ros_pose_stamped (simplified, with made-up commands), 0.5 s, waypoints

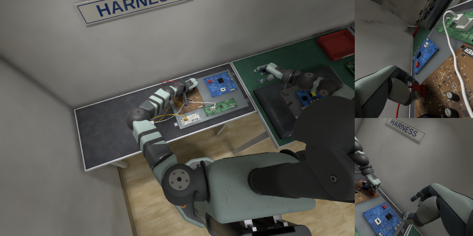R 503 -225 254, 23 45 -86, 82 38 42, 19, tips 13 17 104, 13 62 105, 5 36 62, -8 34 55. L 599 48 39, 27 -16 -95, -45 85 -27, 3, tips 5 -30 102, 14 -53 106, 6 -38 53, -8 -37 47. Base. Camera 73 224 985, 34 -6 -94, -13 -99 1
right_pose: {position: {x: 0.5031, y: -0.2250, z: 0.2535}, orientation: {x: -0.490, y: -0.831, z: -0.261, w: 0.017}}
right_gripper: {position: 0.0189}
right_thumb: {thumb_x: 0.0125, thumb_y: 0.0174, thumb_z: 0.1040}
right_index: {index_x: 0.0128, index_y: 0.0616, index_z: 0.1055}
right_middle: {middle_x: 0.0054, middle_y: 0.0363, middle_z: 0.0624}
right_ring: {ring_x: -0.0084, ring_y: 0.0336, ring_z: 0.0554}
left_pose: {position: {x: 0.5985, y: 0.0483, z: 0.0395}, orientation: {x: -0.250, y: 0.955, z: -0.114, w: 0.113}}
left_gripper: {position: 0.0026}
left_thumb: {thumb_x: 0.0045, thumb_y: -0.0300, thumb_z: 0.1025}
left_index: {index_x: 0.0139, index_y: -0.0528, index_z: 0.1062}
left_middle: {middle_x: 0.0057, middle_y: -0.0376, middle_z: 0.0525}
left_ring: {ring_x: -0.0083, ring_y: -0.0365, ring_z: 0.0469}
base: {forward: 0.0000, left: 0.0000, turn_left: 0.000}

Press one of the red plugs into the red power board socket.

right_pose: {position: {x: 0.5046, y: -0.2244, z: 0.2527}, orientation: {x: -0.493, y: -0.830, z: -0.261, w: 0.019}}
right_gripper: {position: 0.0200}
right_thumb: {thumb_x: 0.0126, thumb_y: 0.0167, thumb_z: 0.1046}
right_index: {index_x: 0.0128, index_y: 0.0614, index_z: 0.1055}
right_middle: {middle_x: 0.0053, middle_y: 0.0363, middle_z: 0.0625}
right_ring: {ring_x: -0.0084, ring_y: 0.0333, ring_z: 0.0557}
left_pose: {position: {x: 0.5978, y: 0.0504, z: 0.0250}, orientation: {x: -0.246, y: 0.962, z: -0.093, w: 0.076}}
left_gripper: {position: 0.0000}
left_thumb: {thumb_x: 0.0150, thumb_y: -0.0564, thumb_z: 0.0908}
left_index: {index_x: 0.0190, index_y: -0.0197, index_z: 0.0892}
left_middle: {middle_x: 0.0056, middle_y: -0.0380, middle_z: 0.0537}
left_ring: {ring_x: -0.0083, ring_y: -0.0360, ring_z: 0.0476}
